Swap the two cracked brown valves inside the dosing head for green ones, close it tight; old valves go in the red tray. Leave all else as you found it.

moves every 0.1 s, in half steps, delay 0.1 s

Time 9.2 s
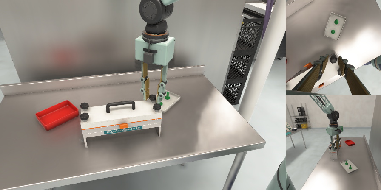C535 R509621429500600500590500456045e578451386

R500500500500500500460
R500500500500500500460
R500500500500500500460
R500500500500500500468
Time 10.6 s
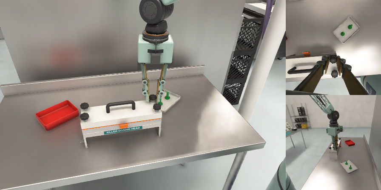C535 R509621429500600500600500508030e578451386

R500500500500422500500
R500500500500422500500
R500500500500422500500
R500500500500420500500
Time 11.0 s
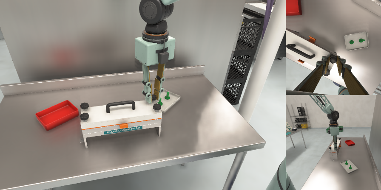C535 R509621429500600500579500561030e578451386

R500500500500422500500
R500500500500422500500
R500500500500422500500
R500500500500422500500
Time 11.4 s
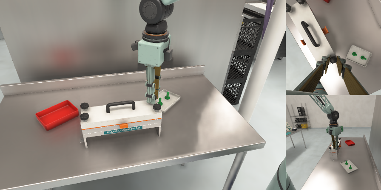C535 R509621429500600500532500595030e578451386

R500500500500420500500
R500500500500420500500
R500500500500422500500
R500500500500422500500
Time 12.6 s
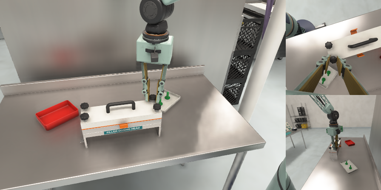C535 R509620429500600500401500513030e579451386

R500500500500422500500
R500500500500422500500
R500500500500422500500
R500500500500426500500
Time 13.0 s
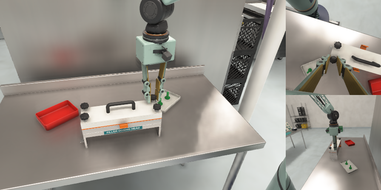C535 R509620429500600500410500456030e579451386

R500500500500454500500
R500500500500484500500
hold
hold
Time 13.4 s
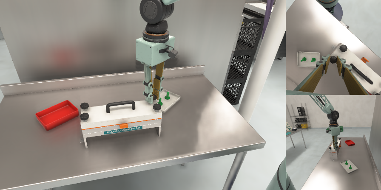C535 R509620429500600500431500428030e579451386

R500500500500532500510
R500500500500566500508
R500500500500580500500
R500500500500578500500
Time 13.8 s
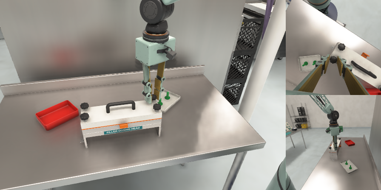C535 R509620429500600500416500446040e579451386

R500500500500578500500
R500500500500580500500
R500500500500580500500
R500500500500578500500
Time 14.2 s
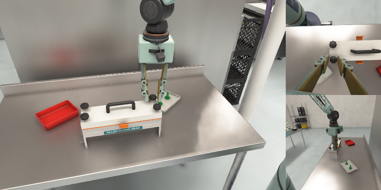C535 R509620429500600500400500502038e579451386

R500500500500578500500
R500500500500580500500
R500500500500578500500
R500500500500578500500
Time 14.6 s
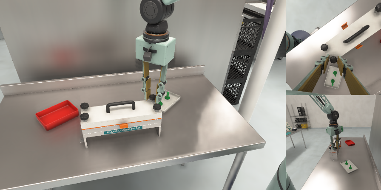C535 R509620429500600500418500557038e579451386

R500500500500578500500
R500500500500578500500
R500500500500578500500
R500500500500580500500
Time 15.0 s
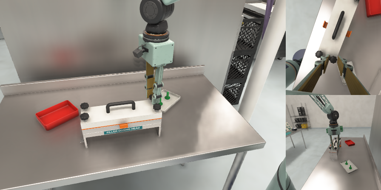C535 R509620429500600500463500593038e579451386

R498500501500578500500
R498500501500578500500
R500500500500578500500
R500500500498578501500
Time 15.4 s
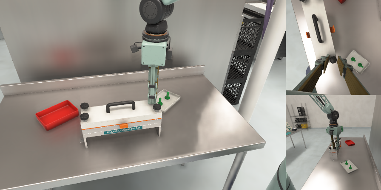C535 R509620429500600500521500598038e579451386

R500500500498578501500
R500500500500578500500
R500500500500578500500
R500500500500578500500
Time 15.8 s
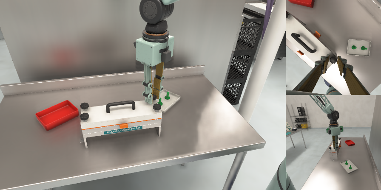C535 R509620429500600500571500570038e579451386

R500500500500580500500
R499500498500580500500
R500500500500578500500
R500500500500578500500
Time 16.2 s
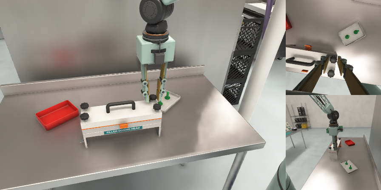C535 R509620429500600500598500518038e579451386

R500500500500578500500
R500500500500578500500
R500500500500578500500
R500500500500578500500
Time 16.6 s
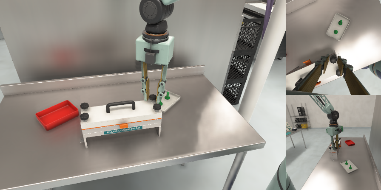C535 R509620429500600500592500461038e579451386

R500500500500578500500
R500500500500578500500
R500500500500580500500
R500500500500580500500
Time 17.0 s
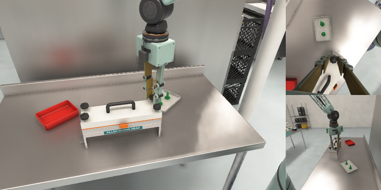C535 R509620429500600500555500417038e578451386

R500500500500578500500
R500500500500568500462
R500500500500512500500
R500500500500454500500
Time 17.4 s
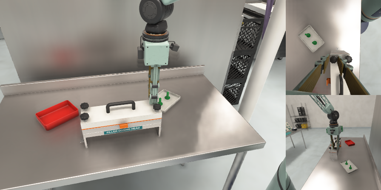C535 R509620429500600500502500400037e578451386

R500500500500424500500
R500500500500420500500
R500500500500420500500
R500500500500422500500
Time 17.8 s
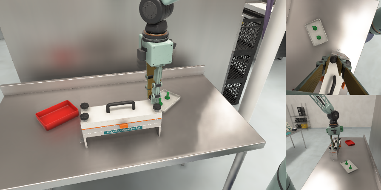C535 R509620429500600500545500410030e578451386

R500500500500422500500
R500500500500422500500
R500500500500422500500
R500500500500420500500
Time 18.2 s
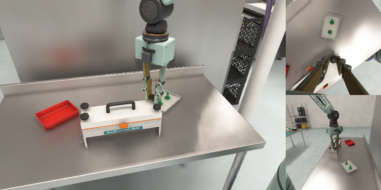C535 R509620429500600500587500450030e578451386

R500500500500420500500
R500500500500422500500
R500500500500422500500
R500500500500422500500
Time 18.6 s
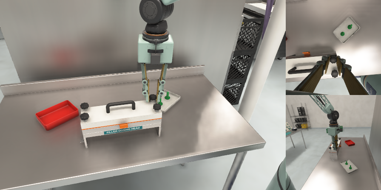C535 R509620429500600500600500507030e579451386

R500500500500422500500
R500500500500422500500
R500500500500422500500
R500500500500422500500
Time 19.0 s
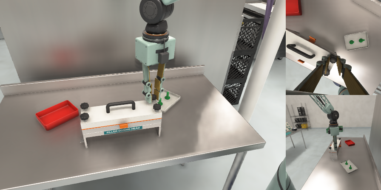C535 R509620429500600500579500561030e579451386

R500500500500420500500
R500500500500420500500
R500500500500422500500
R500500500500422500500
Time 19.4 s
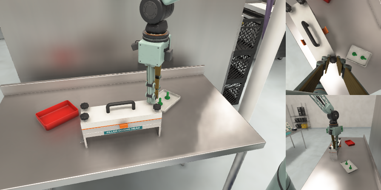C535 R509620429500600500532500595030e579451386

R500500500500422500500
R500500500500420500500
R500500500500420500500
R500500500500422500500
